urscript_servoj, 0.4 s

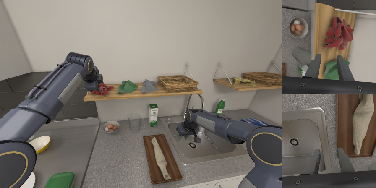R joints 5 16 -7 94 -18 52 -5, 498 -344 194, 25 0 -97, 0 100 0, 36. L joints -30 28 -9 44 -28 68 -74, 639 151 520, 74 0 -67, 67 1 74, 34. Torso joints 591. Base. Head -8 25. Camera 64 -13 727, 90 -12 -42, -14 -99 0
servoj([0.0814, 0.2801, -0.1291, 1.6447, -0.3124, 0.9079, -0.0950]) # right
rq_move(171) # right
servoj([-0.5248, 0.4923, -0.1647, 0.7658, -0.4916, 1.1929, -1.2953]) # left
rq_move(177) # left
set_torso([0.591])
set_base([0.000, 0.000, 0.0000])
set_head([-0.1381, 0.4364])

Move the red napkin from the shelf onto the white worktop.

servoj([-0.5607, 0.4990, -0.2177, 0.8037, -0.5113, 1.1411, -1.0278]) # left
set_base([0.000, 0.000, 0.0002])
